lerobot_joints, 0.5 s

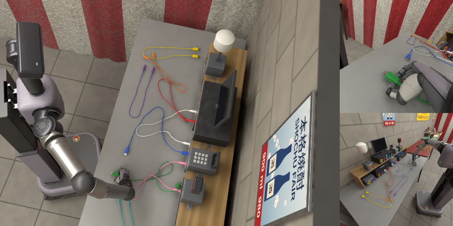R joints 104 67 17 83 -8 -57 -99, 315 -307 -2, -42 24 -88, 46 89 2, 5, tips 17 26 91, 15 50 92, 5 38 53, -8 36 47. Torso joints 790. Base. Camera 357 -803 1816, 15 40 -91, 98 -21 7
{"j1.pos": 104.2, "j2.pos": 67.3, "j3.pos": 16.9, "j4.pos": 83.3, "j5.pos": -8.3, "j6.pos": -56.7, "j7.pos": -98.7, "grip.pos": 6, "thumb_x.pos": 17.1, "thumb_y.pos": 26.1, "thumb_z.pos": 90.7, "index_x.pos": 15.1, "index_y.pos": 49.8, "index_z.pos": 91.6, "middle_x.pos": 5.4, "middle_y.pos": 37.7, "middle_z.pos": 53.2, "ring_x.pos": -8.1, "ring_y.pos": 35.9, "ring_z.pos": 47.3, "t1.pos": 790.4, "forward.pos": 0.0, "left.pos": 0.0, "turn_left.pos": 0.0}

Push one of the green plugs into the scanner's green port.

{"j1.pos": 124.7, "j2.pos": 75.4, "j3.pos": 5.2, "j4.pos": 91.1, "j5.pos": -15.8, "j6.pos": -54.5, "j7.pos": -87.6, "grip.pos": 0, "thumb_x.pos": 17.5, "thumb_y.pos": 48.6, "thumb_z.pos": 75.7, "index_x.pos": 20.6, "index_y.pos": 27.4, "index_z.pos": 75.7, "middle_x.pos": 5.5, "middle_y.pos": 37.8, "middle_z.pos": 52.6, "ring_x.pos": -8.1, "ring_y.pos": 35.9, "ring_z.pos": 47.3, "t1.pos": 790.4, "forward.pos": -0.1, "left.pos": 0.0, "turn_left.pos": 0.0}
